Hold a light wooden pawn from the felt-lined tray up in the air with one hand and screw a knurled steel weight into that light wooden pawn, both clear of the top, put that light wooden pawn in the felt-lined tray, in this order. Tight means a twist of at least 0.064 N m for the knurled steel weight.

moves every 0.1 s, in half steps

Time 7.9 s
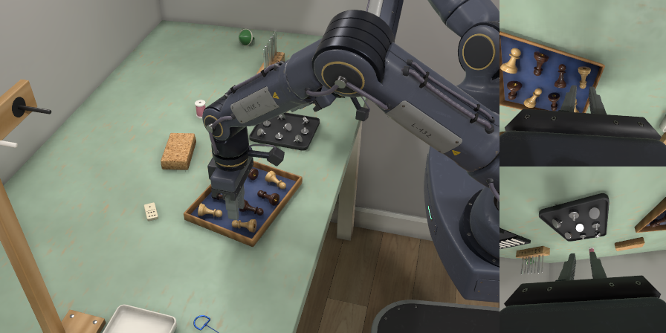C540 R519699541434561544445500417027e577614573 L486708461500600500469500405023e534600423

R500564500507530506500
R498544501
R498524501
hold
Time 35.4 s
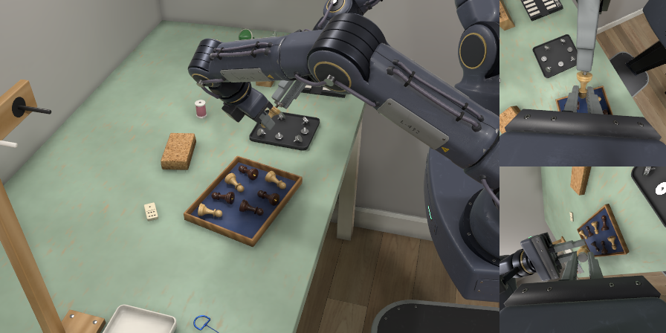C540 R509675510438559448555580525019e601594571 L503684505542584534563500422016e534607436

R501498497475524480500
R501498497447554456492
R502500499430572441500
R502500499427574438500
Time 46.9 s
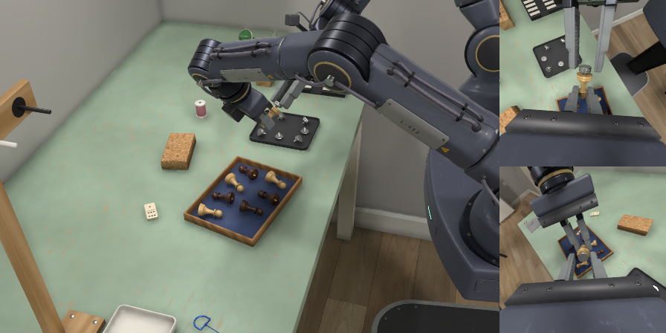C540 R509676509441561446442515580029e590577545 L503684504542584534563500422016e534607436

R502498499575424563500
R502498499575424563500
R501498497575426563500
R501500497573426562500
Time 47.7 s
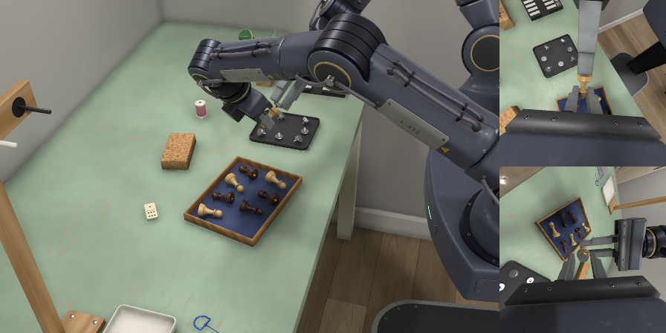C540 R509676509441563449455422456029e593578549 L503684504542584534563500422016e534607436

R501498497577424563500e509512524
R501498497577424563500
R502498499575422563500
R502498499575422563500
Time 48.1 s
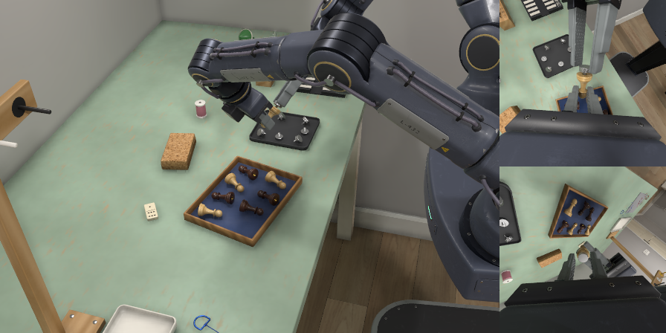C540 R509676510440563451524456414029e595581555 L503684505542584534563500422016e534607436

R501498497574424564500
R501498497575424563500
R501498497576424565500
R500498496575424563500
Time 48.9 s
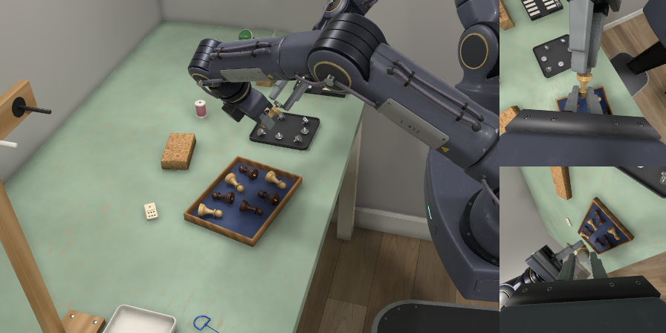C540 R509675509438560449567574506029e600592568 L503684505542584534563500422016e534607436

R503498497544454537500
R501498497519482516500
R501498497503496503492
hold
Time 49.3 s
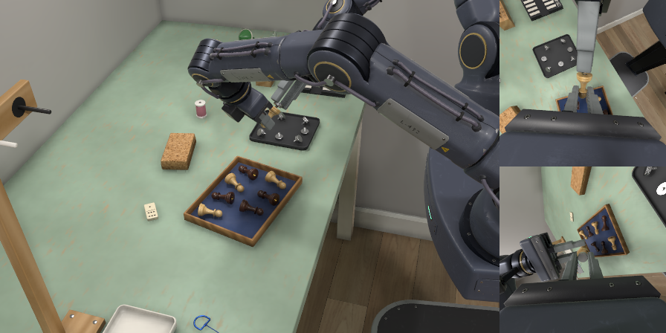C540 R509675509438559448555580525019e601594571 L503684504542584534563500422016e534607436

hold
R501498497499502498500
R501498497477526479492
R501498497447554456500
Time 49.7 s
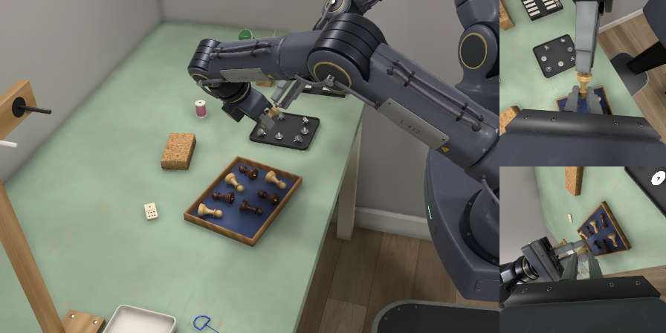C540 R509675509438560449565575509019e600593570 L503684504542584534563500422016e534607436

R502500499429572442500
R502500499425576437500
R502500499426576436500
R501500497426576436500
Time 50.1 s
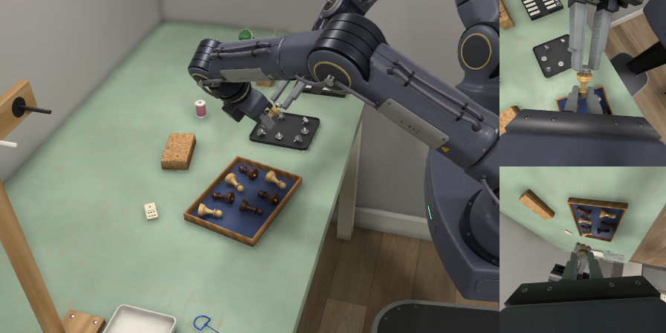C540 R509676509438561450575525439019e599588565 L503684505542584534563500423016e534607436

R503500497425576437500
R504500499425576439500
R504500499427574438500
R501500497427574438500
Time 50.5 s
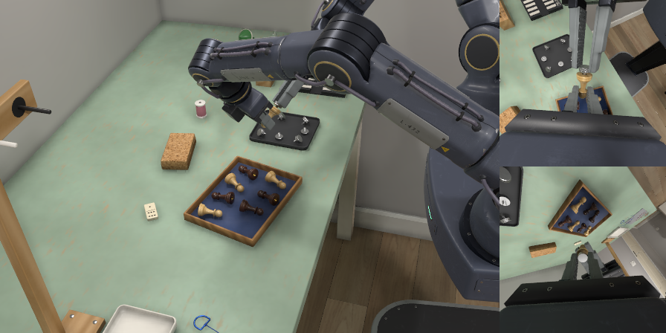C540 R509676510440562450527458414019e596582557 L503684505542584534563500422016e534607436

R501498497427574438500
R503498497425576437500
R503500497427574438500
R503500497427576438500
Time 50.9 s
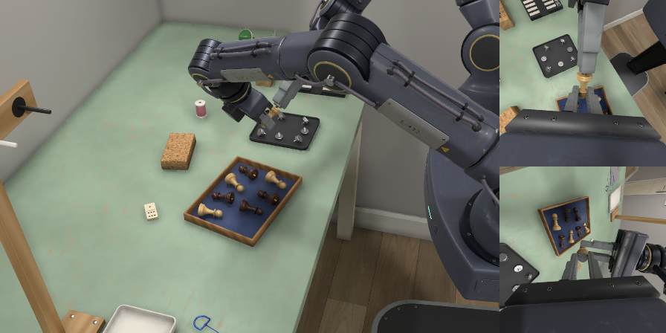C540 R509676509441563449459422452019e593579551 L503684504542584534563500422016e534607436

R503498497427574438500
R503498497424576435500
R503500497426574436500
R503500497424576435500e492500495
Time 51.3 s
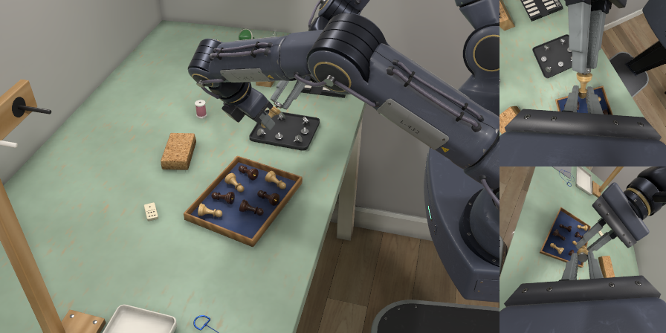C540 R509676509442562448420446526019e592577547 L503684504542584534563500422016e534607436

R503500497425576437500
R503498497424576435500
R503498497426574436500
R500498496425574437500
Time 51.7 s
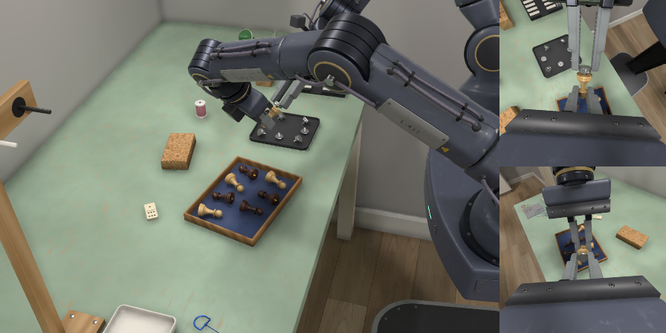C540 R509676509441561447441512580019e590577546 L503684504542584534563500422016e534607436

R501498497425574439500
R503498497425576437500
R503498497425576437500
R501498497425574439500
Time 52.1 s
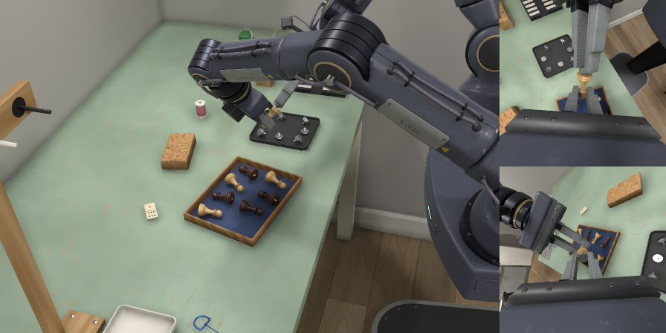C540 R509676509439560448506570572019e590576544 L503684504542584534563500422016e534607436

R501498497423576437500
R501498497426572440510
R501498497447552456500
hold
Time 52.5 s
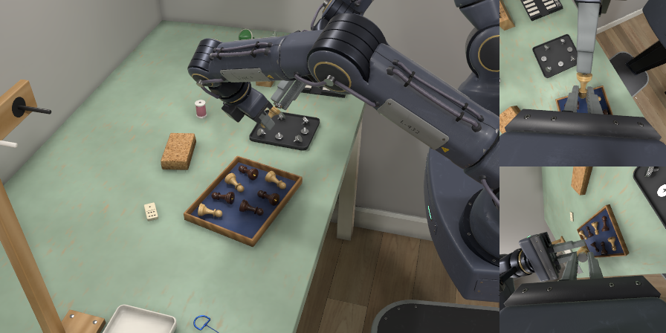C540 R509676509438559448556579525019e589576543 L503684504542584534563500422016e534607436

hold
R502498499500500500500
hold
hold
hold
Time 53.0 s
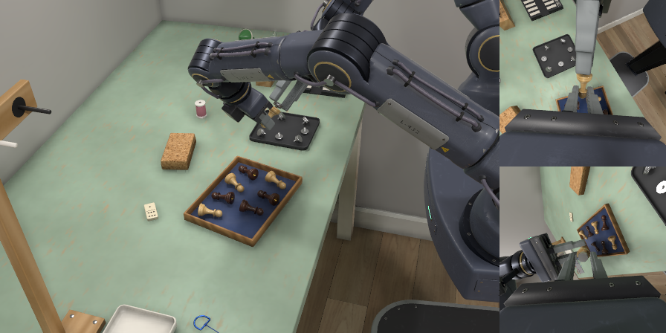C540 R509675509439559448556579524029e589576543 L503684505542584534563500422016e534607436

R501500497532470527500
R501500497560438552500
R503498497573424562500
R503498497575424563500
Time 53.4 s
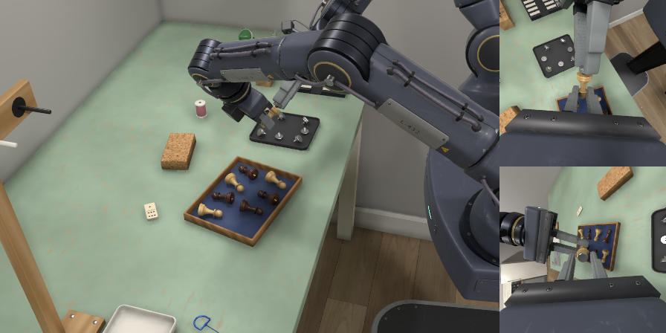C540 R509676509440559446508571570029e589576543 L503684505542584534563500422016e534607436

R503498497575426563500
R501500497575424563500
R501500497578422564500
R503500497575426561500e505506513
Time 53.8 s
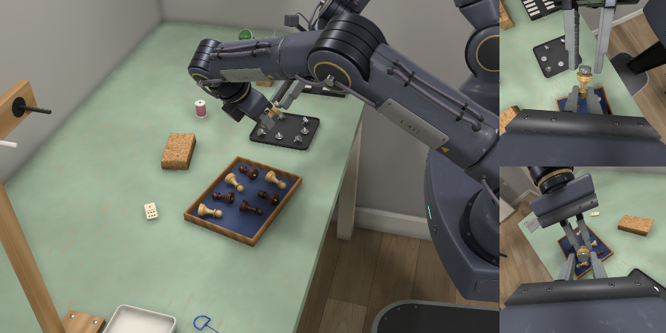C540 R509676509441561446442515580029e589577545 L503684504542584534563500422016e534607436

R504498499575426563500
R502498499575426563500
R501500497575424563500
R501500497575424561500
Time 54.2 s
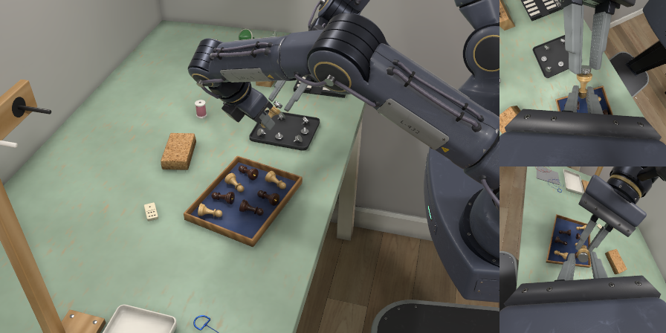C540 R509676509442562448419449529029e591577547 L503684504542584534563500422016e534607436

R502500499575424563500
R502498499575424563500
R501498497575424563500
R501498497575424563500
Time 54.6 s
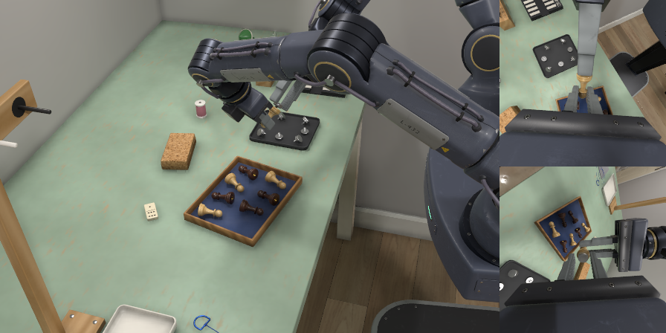C540 R509676509441563449456423454029e592578550 L503684504542584534563500422016e534607436

R501498497575424563500
R502498499575426561500
R501498497574424564500e510520532
R501498497574424564500
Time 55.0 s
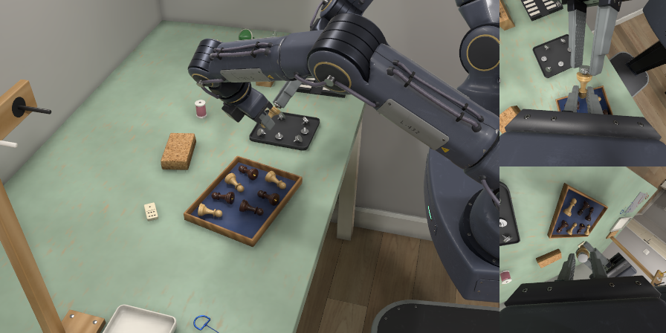C540 R509676509440562450525456414029e595581554 L503684504542584534563500422016e534607436

R502498499575424563500
R501498497575424563500
R501498497575424563500e511534545
R501498497573426562500
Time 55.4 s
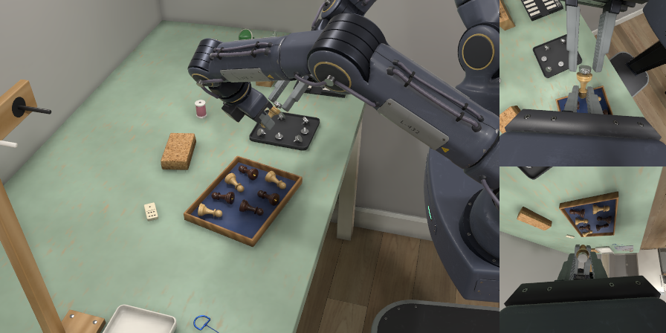C540 R509676509438561450574524437029e597586562 L503684504542584534563500422016e534607436

R501498497575424563500
R503498497575424561500
R501498497572428560500
R501498497567432558492
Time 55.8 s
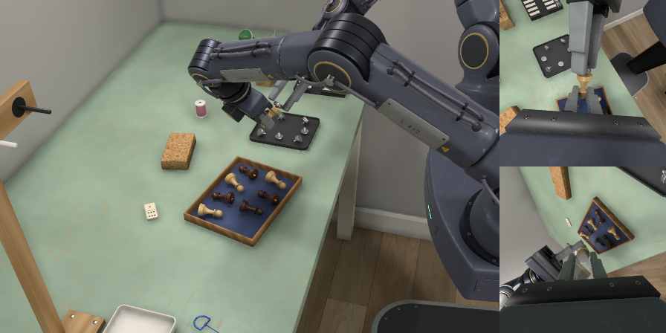C540 R509676509438560449567574506029e599592568 L503684504542584534563500422016e534606436

R501498497545454539500
R503498497518482514500
R503500497505496502492
R501500497500500500500
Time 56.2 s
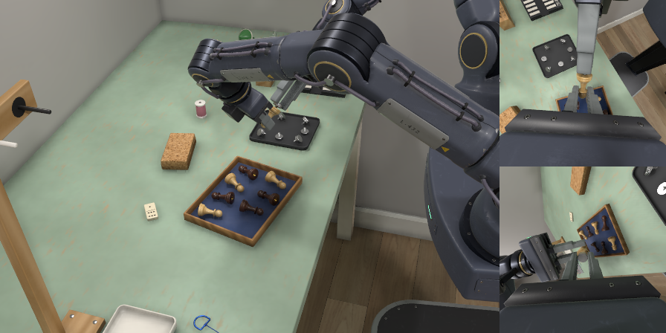C540 R509676509438559448555579525019e600594570 L503684504542584534563500422016e534606436

hold
R502498499497502499500
R502498499475524480492
R501498497446554454500
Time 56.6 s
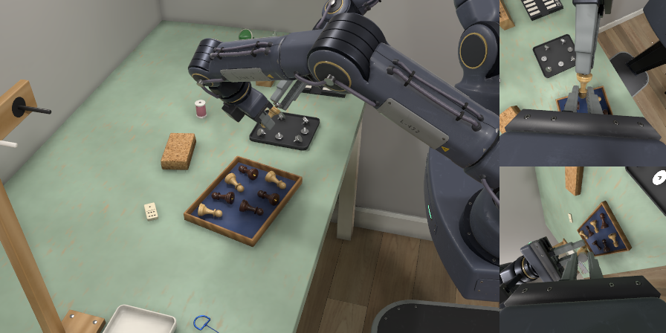C540 R509676509438559448565575508019e600594571 L503684505542584534563500423016e534606436

R501500497430572441500
R501500497427576438500
R502500499427574438500
R504500499425576437500
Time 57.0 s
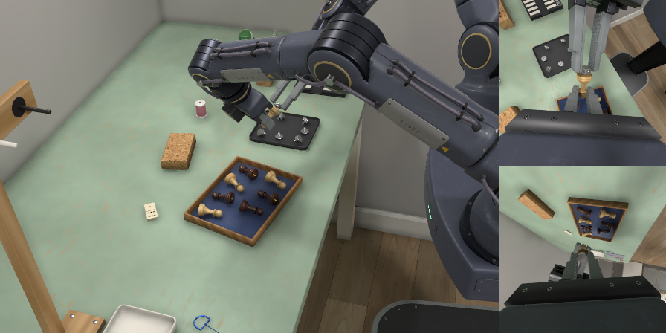C540 R509676509438561450575526439019e598589565 L503684505542584534563500423016e534607436

R504500499426576436500
R503500497427574438500
R501498497427574438500
R501498497425576437500
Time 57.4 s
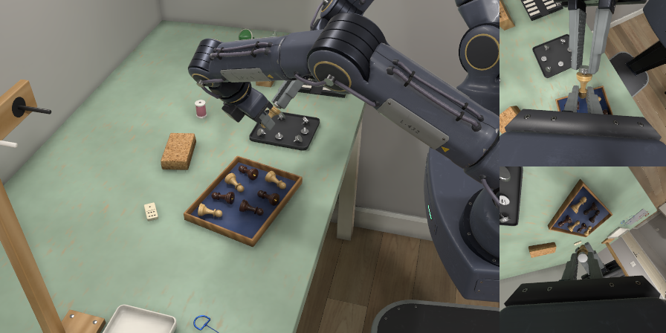C540 R509676509440562450527457414019e595582557 L503684505542584534563500422016e534606436

R503498497427576438500
R503500497427574438500
R503500497425574439500
R503500497425576437500
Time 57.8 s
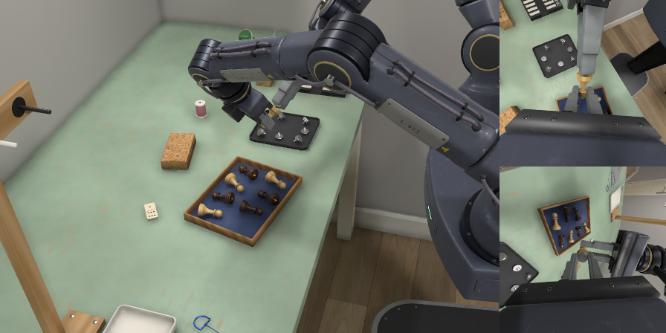C540 R509676509441563449458422453019e593579551 L503684504542584534563500422016e534606436

R503498497425576437500
R503498497426576436500
R503498497426574436500e492498490
R503498497425574437500
